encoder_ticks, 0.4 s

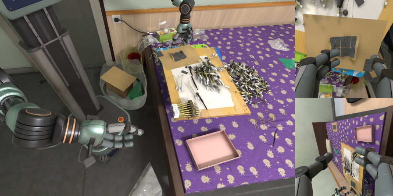R joints -1 7 110 48 -63 135, 548 -121 965, 61 61 -50, -36 -34 -87, 44, tips 0 -31 145, 12 31 146, -12 30 146. L joints -18 58 74 61 -62 45, 321 621 779, 3 5 -100, -52 -85 -6, 64, tips 0 65 148, 12 -16 147, -12 -15 147. Torso joints 779. Camera 683 -233 1390, -35 47 -81, 79 61 1
2037,2123,3296,2595,1327,3582,44,0,-31,145,12,31,146,-12,30,146,1848,2713,2895,2742,1341,2563,64,0,65,148,12,-16,147,-12,-15,147,779

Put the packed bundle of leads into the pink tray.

2036,2123,3298,2593,1325,3584,45,0,-31,145,12,32,146,-12,31,146,1847,2714,2897,2743,1341,2564,71,0,72,147,12,-16,146,-12,-15,147,779
